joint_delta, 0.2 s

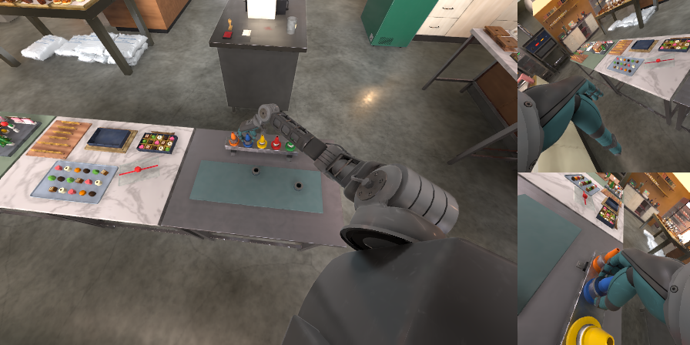R joints 13 38 7 67 59 -60 -43, 546 -545 79, -1 0 -100, 96 28 -1, 37, tips 13 20 124, 25 72 125, 6 72 125, -10 41 61. L joints 50 50 -26 114 51 -98 35, 553 292 437, 0 0 -100, -100 0 0, 96, tips 15 12 123, 21 -106 124, 4 -106 125, -13 -107 122. Torso joints 498. Base. Head -60 62. Camera 192 -56 819, 24 -41 -88, -86 -50 0

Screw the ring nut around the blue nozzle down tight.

R451451533598283540825486t505527493i497485497m499487497r500500498 L501500500500499500500500 B500500500 E500500
